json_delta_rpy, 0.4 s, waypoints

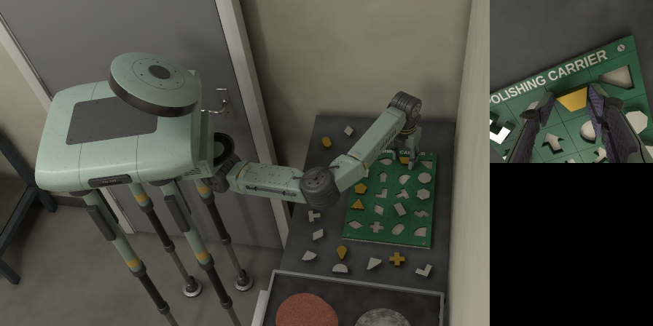R 806 51 35, 0 0 -100, 79 -61 0, 48. Base. Camera 557 -1157 1578, -14 63 -76, 98 -2 -19

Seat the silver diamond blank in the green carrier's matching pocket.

{"arm": {"position": {"x": -5.2, "y": 5.7, "z": 24.1}, "rotation": {"roll": 0.0, "pitch": 0.0, "yaw": 0.5}, "grip": 0.31}, "base": {"forward": -0.1, "left": -0.1, "turn_left": 0.0}}
